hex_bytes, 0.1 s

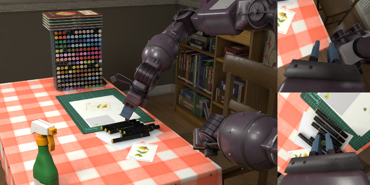R -40 547 1295, -41 91 9, 23 0 97, 14. L 210 525 1005, 5 64 77, 100 0 -7, 25. Camera 622, 0 34 94, 100 -1 0

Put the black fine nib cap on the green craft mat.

8F187486F800800800FFF800800800800800800BA9
